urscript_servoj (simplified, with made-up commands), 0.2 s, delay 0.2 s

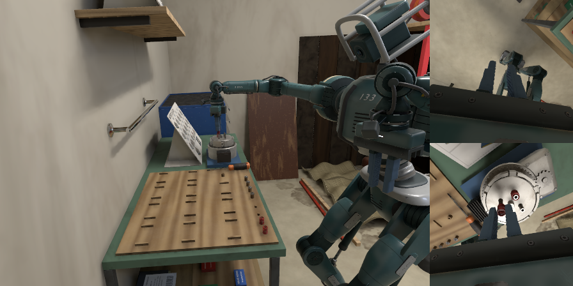R joints 103 66 -101 63 -85 93 -160, 488 -537 175, -1 1 -100, -39 -92 0, 15. L joints 97 86 -68 126 109 -113 61, 298 362 266, -1 0 -100, 30 -95 -1, 21. Torso joints 326. Base. Camera 703 823 536, -13 -94 -30, -99 16 -5
right: servoj([1.7897, 1.1482, -1.7707, 1.1056, -1.4826, 1.6224, -2.7911])
right: rq_move(220)
left: servoj([1.6954, 1.5052, -1.1929, 2.2031, 1.8946, -1.9721, 1.0711])
left: rq_move(206)
set_torso([0.326])
set_base([0.000, 0.000, 0.0000])

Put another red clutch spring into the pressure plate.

right: servoj([1.7781, 1.1498, -1.7713, 1.1091, -1.4819, 1.6098, -2.7894])
right: rq_move(234)
set_base([0.000, 0.000, -0.0002])
